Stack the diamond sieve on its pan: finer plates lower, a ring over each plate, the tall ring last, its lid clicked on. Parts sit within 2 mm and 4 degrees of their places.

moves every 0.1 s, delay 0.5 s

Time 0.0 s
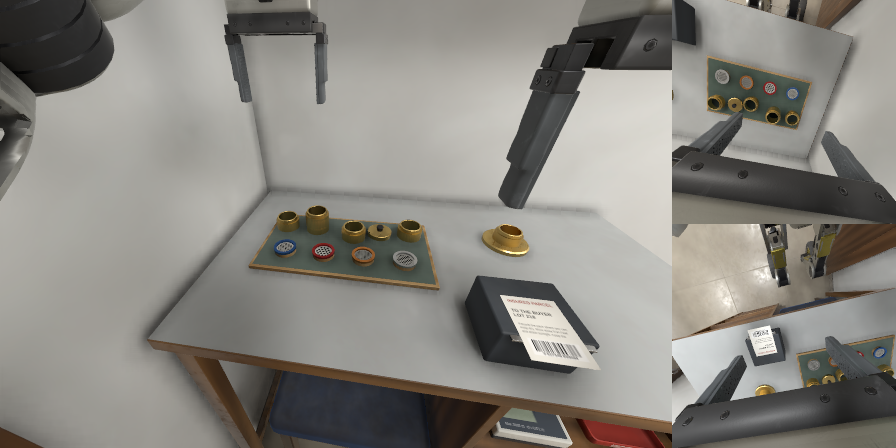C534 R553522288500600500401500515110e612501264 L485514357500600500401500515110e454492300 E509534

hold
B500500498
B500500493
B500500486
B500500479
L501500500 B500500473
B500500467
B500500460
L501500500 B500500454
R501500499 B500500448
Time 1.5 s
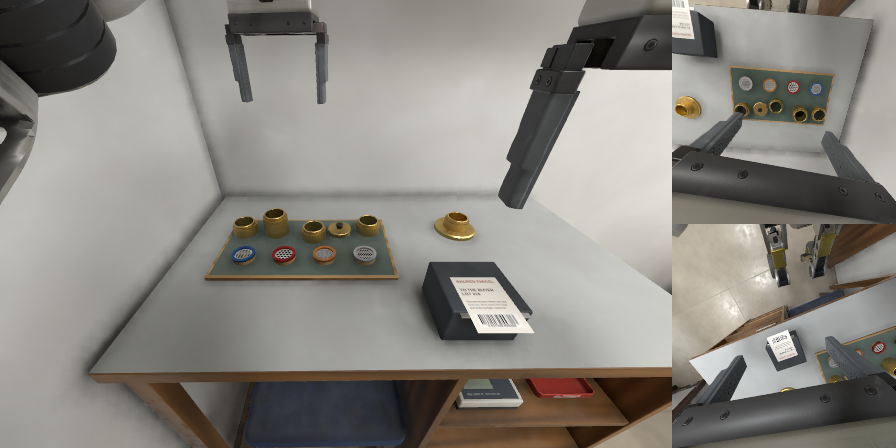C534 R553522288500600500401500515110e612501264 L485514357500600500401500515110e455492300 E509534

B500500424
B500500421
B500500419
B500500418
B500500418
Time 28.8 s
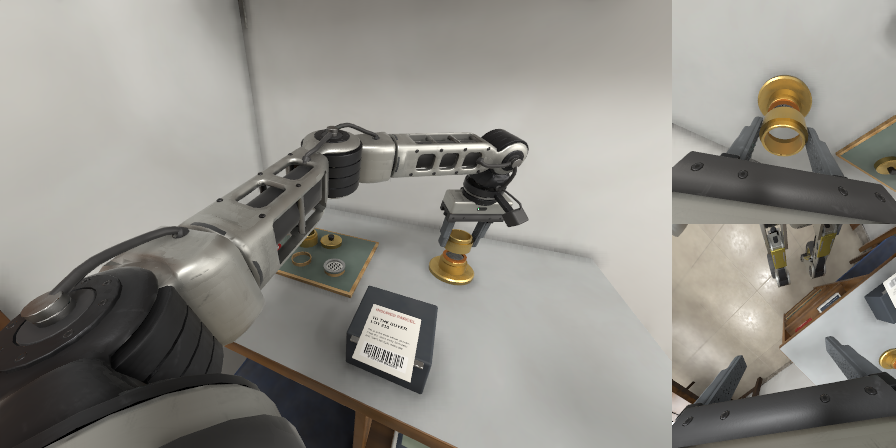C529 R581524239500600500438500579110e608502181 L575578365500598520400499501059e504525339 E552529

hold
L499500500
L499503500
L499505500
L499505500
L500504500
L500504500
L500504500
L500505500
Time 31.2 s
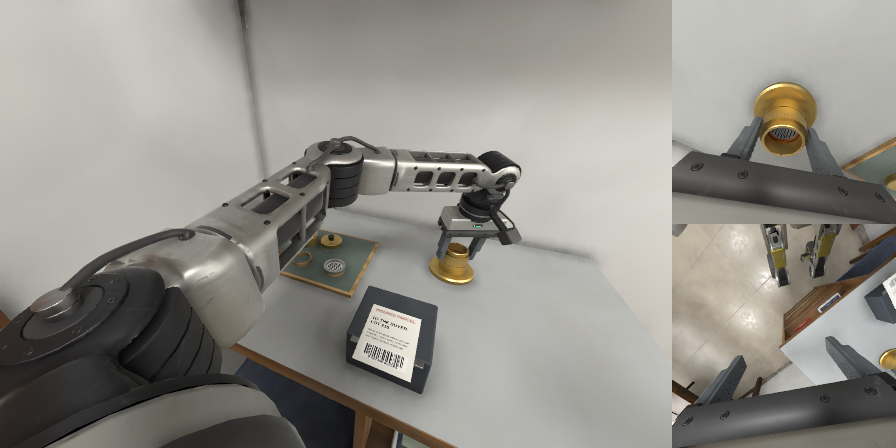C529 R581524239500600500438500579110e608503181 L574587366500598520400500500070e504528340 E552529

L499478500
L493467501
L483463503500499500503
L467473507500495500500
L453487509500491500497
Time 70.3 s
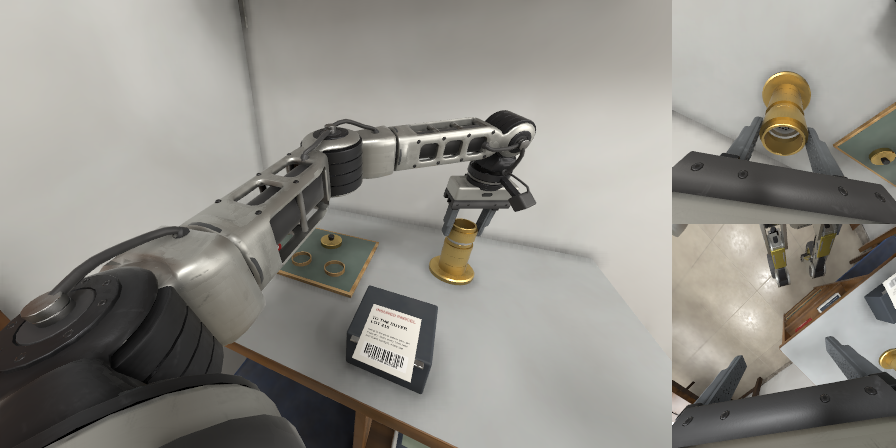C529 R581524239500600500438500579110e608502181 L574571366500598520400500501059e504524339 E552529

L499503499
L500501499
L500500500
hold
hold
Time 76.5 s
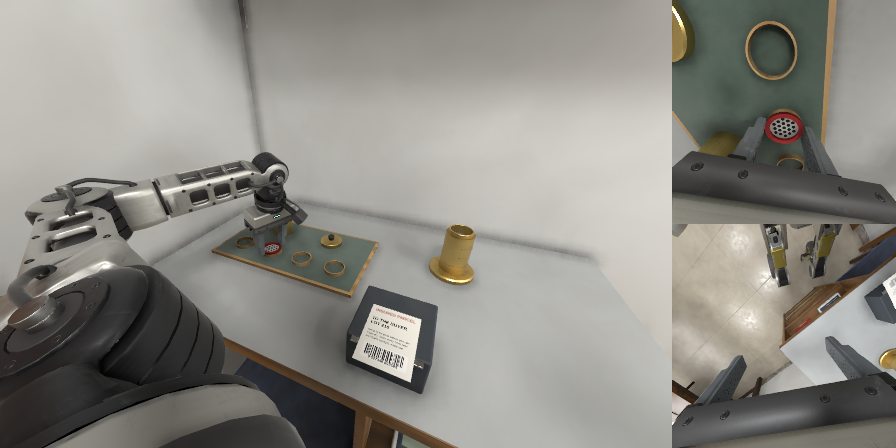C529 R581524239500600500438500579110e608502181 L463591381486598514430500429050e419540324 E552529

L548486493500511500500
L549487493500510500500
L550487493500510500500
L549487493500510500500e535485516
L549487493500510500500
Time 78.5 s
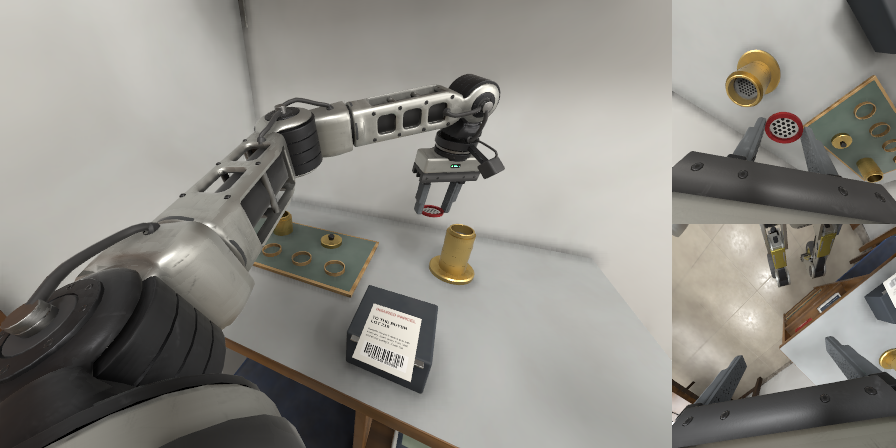C529 R581524239500600500438500579110e608502181 L562557367498598519400499492050e496517341 E552529

hold
L499501500
hold
hold
hold
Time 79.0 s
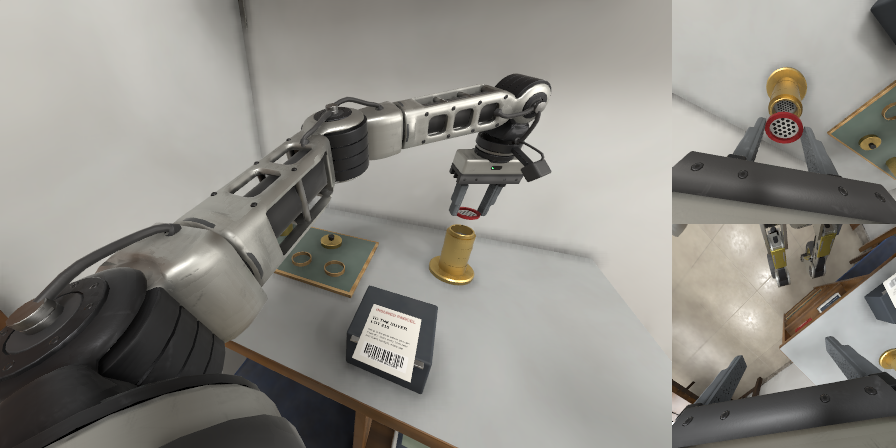C529 R581524239500600500438500579110e608503181 L575558365500598520400500500050e505517337 E552529

L500508500
L500516500
L500518500
L500515500
L500510500
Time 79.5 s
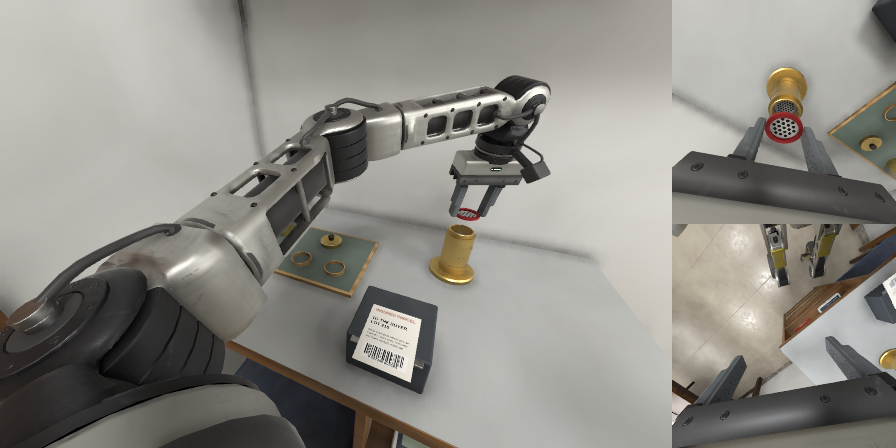C529 R581524239500600500438500579110e608503181 L574558365500598520400500500050e505517337 E552529

L500505500
L500503500
L500503500
L500502500
hold
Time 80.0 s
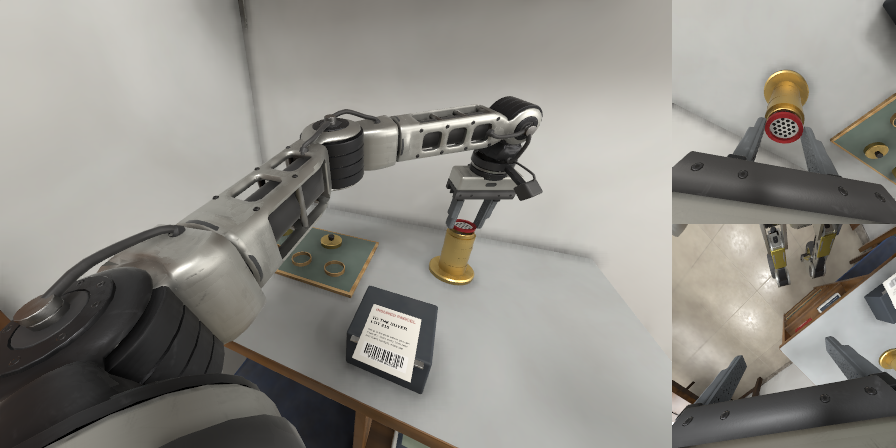C529 R581524239500600500438500579110e608503181 L574566365500598520400500500050e504521339 E552529

hold
L500500500500500500516
hold
hold
hold
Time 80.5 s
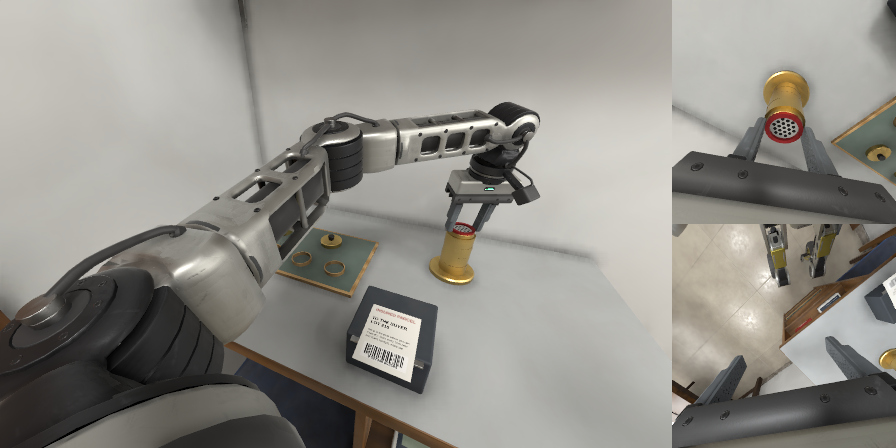C529 R581524239500600500438500579110e608503181 L574567365500598520400500500050e504522339 E552529

L500494500
L500484500
L491478503500499500500
L475479510500497500500
L461486516500493500504
L453495519500489500500
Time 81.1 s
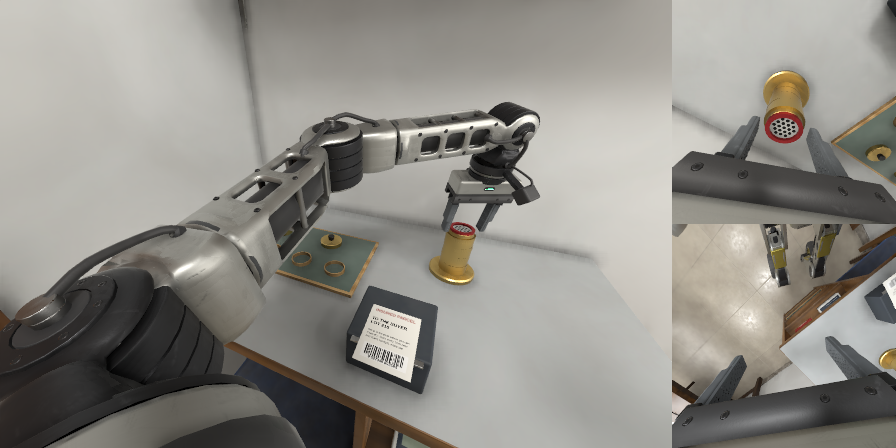C529 R581524239500600500438500579110e608503181 L574567365500598520400500500066e504521339 E552529

L451502520500488500500
L451505520499489500500
L451506520499489501500
L451506520500489501500
L451506520500490500500
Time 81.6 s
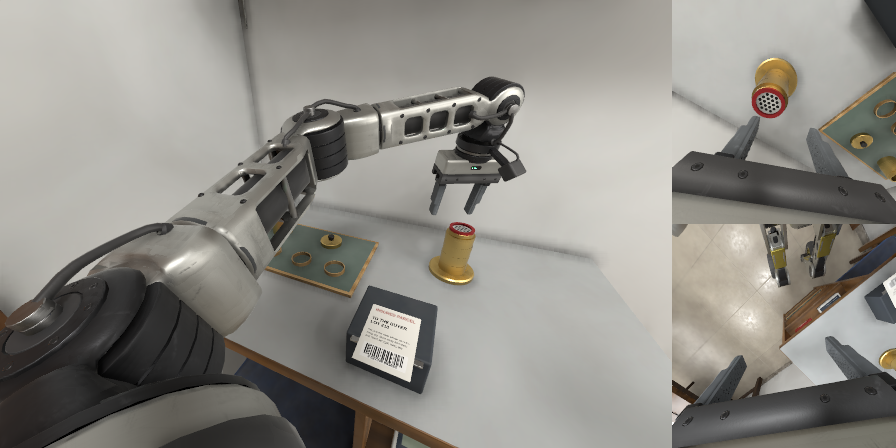C529 R581524239500600500438500579110e608503181 L562558370499598520400500493070e491518343 E552529

L451506520500490500500
L451505520500490500500
L451505519500490501500
L451506519500490501500
L452506520500489500500
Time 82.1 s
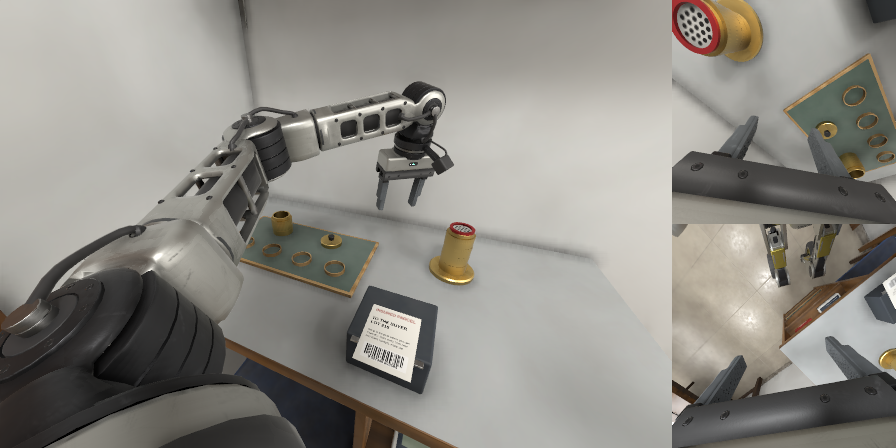C529 R581524239500600500438500579110e608503181 L535561382495598519404500472070e469522346 E552529

L451505520500489500505
L451505520500490500500
L451506519500490500500
L451507519500489501497
L453508519500489501500
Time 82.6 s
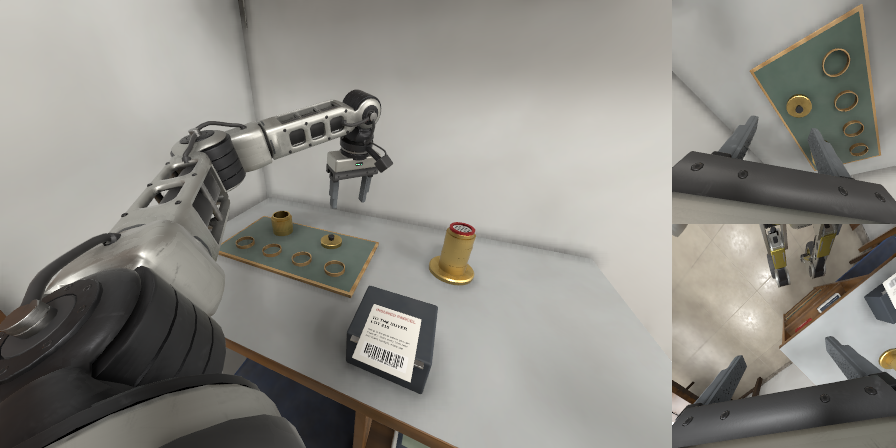C529 R581524239500600500438500579110e608503181 L507564392491598518411500454070e452527344 E552529

L454510519500489500500
L462512515500491500500
L475514510
L488511505
L496506502501500500504
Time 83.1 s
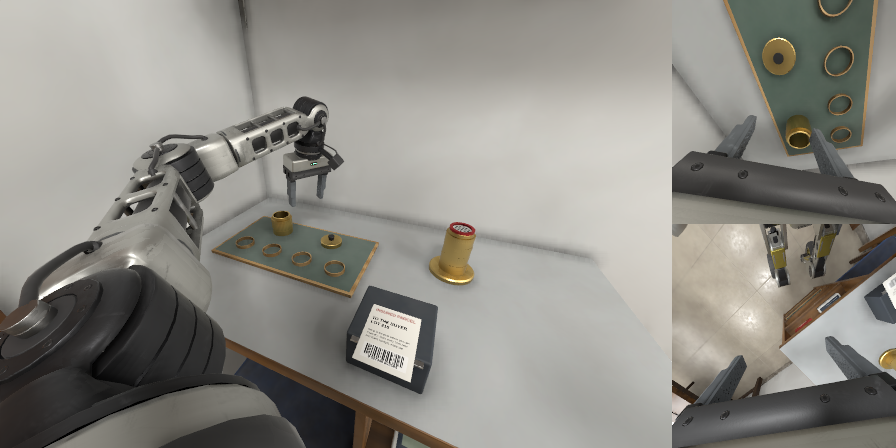C529 R581524239500600500438500579110e608503181 L480567403487598515423500436072e442531341 E552529

L499503501
L500501500
L501500500500500500497
hold
hold
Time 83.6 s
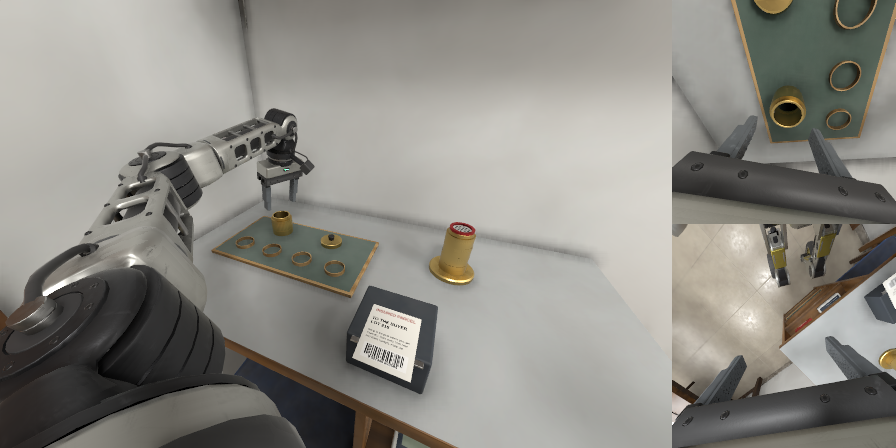C529 R581524239500600500438500579110e608503181 L465573409486598514430500429072e439532339 E552529

hold
hold
hold
L499508497
L499517495
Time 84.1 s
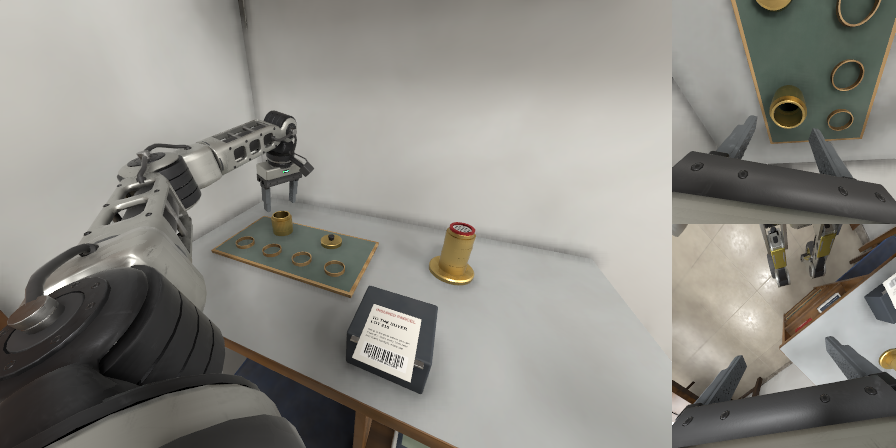C529 R581524239500600500438500579110e608503181 L465574409486598514430500429073e439532339 E552529

L499522497
L500522499
L500520500
L500517500
L500511500
L500505500
hold
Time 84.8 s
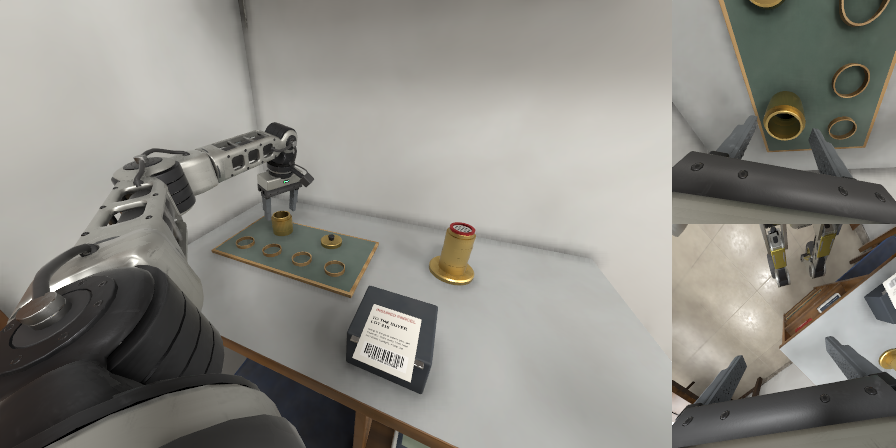C529 R581524239500600500438500579110e608503181 L465582408486598514430500429073e437534338 E552529

hold
L500500500500500501477
hold
hold
hold
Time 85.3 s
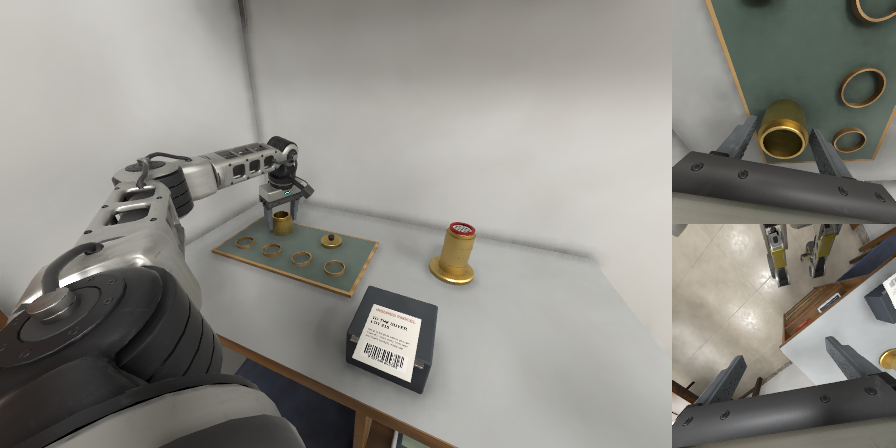C529 R581524239500600500438500579110e608503181 L465588408486598514430500429073e436535338 E552529

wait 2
L502490499
L507480497
L521473492500503499500
L536472486500507500500
L545476483500510500500
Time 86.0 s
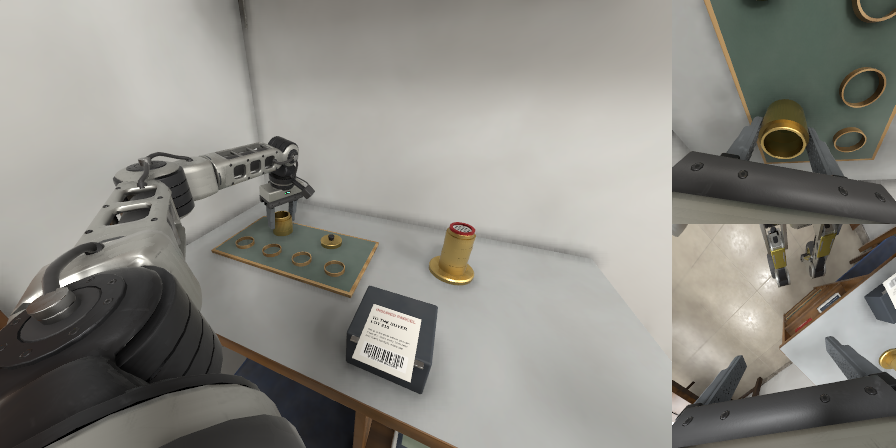C529 R581524239500600500438500579110e608503181 L465588408485598514430500429059e437535338 E552529

L547482482500511500500
L547485482500511500500
L548485482500510500500
L549485481500510500500
L549486481500510500500
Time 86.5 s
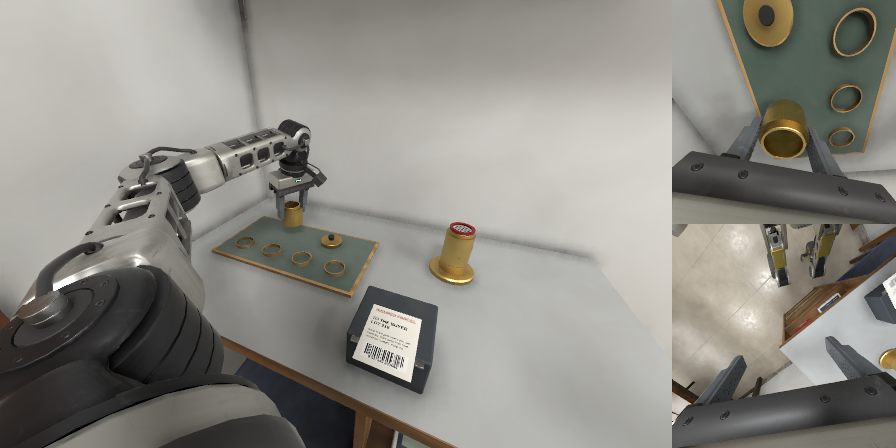C529 R581524239500600500438500579110e608502181 L479576403487598515423500436059e440533340 E552529

L548486481500510500500e528490507
L548486481500510500500e529487505
L548486481500510499500
L548486481500510499500
L548486481500510500500
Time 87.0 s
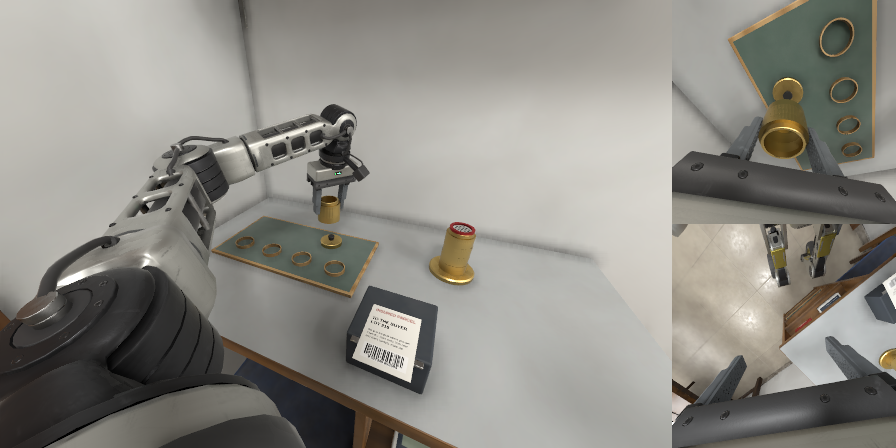C529 R581524239500600500438500579110e608502181 L506569393490598518412500452059e452530344 E552529

L548486482500510500500
L548486481500510500500
L547486481500511500500
L548485481500511499500
L548486481500511499500
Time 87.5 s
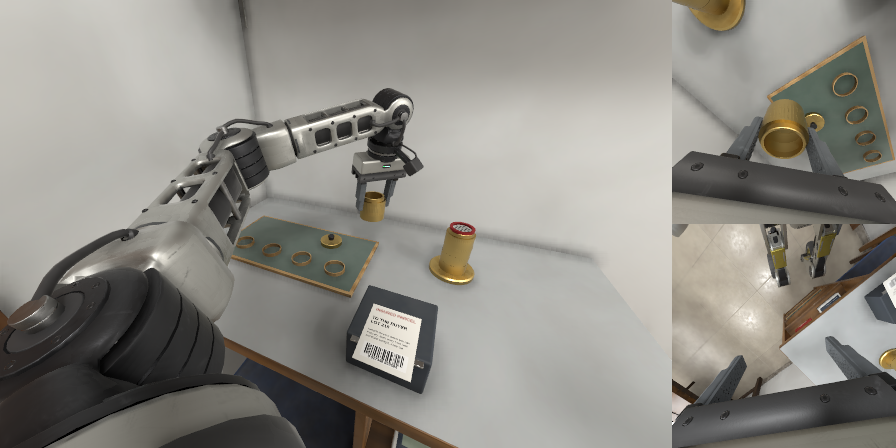C529 R581524239500600500438500579110e608502181 L532561382494598519405500470059e470524346 E552529

L547489481501511500500
L544492483501511500500
L533499487500507500500
L519505492
L508506497
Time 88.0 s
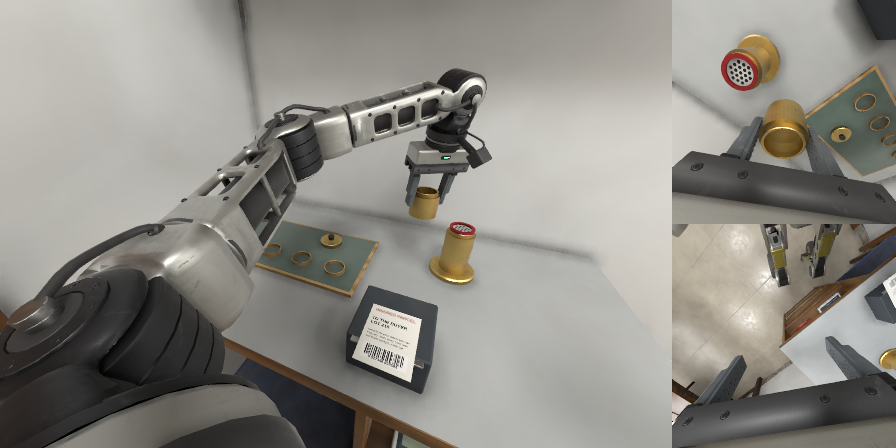C529 R581524239500600500438500579110e608502181 L559554372498598519401500490059e493519342 E552529

hold
hold
L499499500
hold
hold
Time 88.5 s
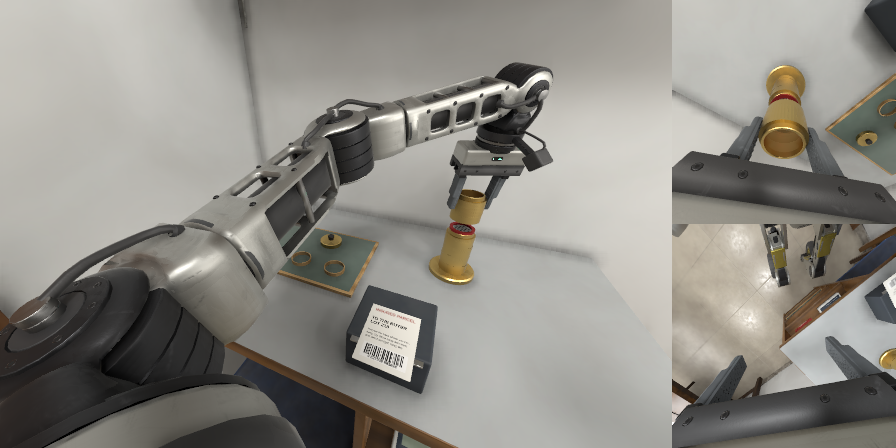C529 R581524239500600500438500579110e608502181 L574555366499598519400499500059e507518336 E552529

hold
L500499499
L500501499
L500503499
L500504500
L500504500
L500503499
L499503499
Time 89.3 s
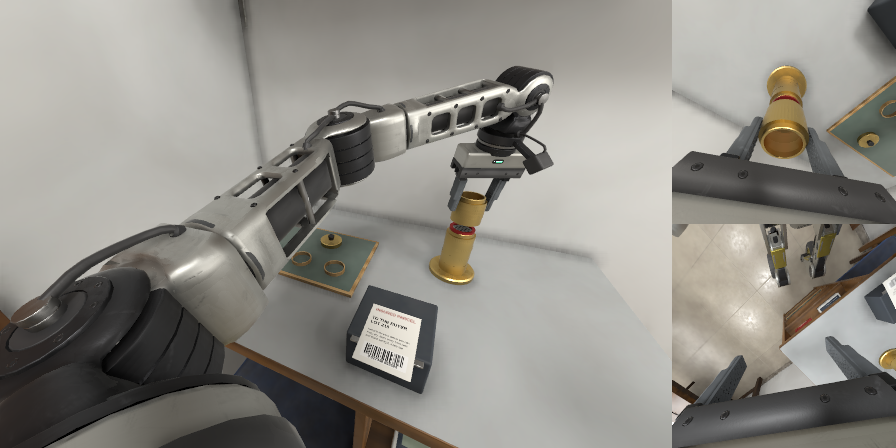C529 R581524239500600500438500579110e608502181 L575556366500598519400499500059e507519337 E552529

L499503499
L500504500
L501504500
L500504500
L500503499
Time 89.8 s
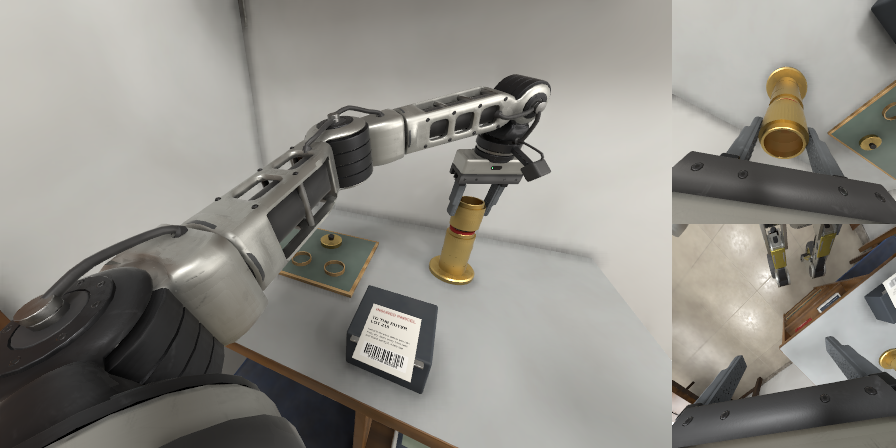C529 R581524239500600500438500579110e608502181 L575559366499598519400499500059e506520337 E552529

L499503499
L500503499
L500502500
L500500500
hold
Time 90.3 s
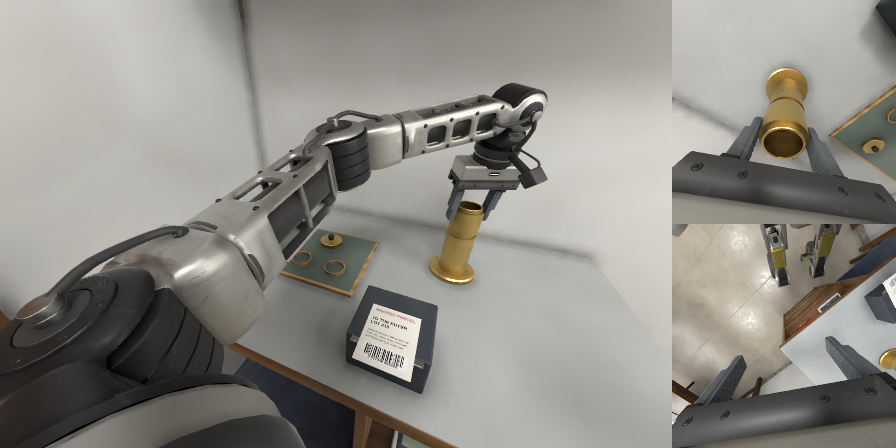C529 R581524239500600500438500579110e608502181 L574562366499598519400499500059e506522338 E552529

hold
L500501500500500500515
hold
hold
hold
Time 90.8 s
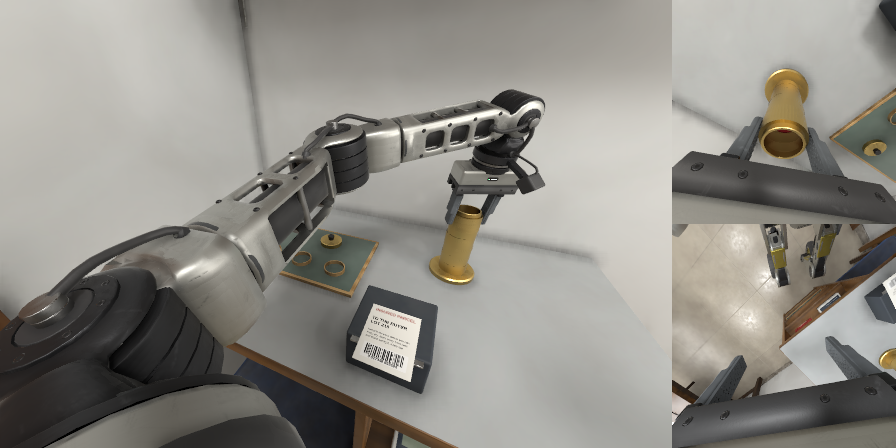C529 R581524239500600500438500579110e608502181 L575563366500598519400500500059e506522338 E552529

L500494499
L500484499
L497472501
L491464503
L481470507500497500495
L470489511500491500500
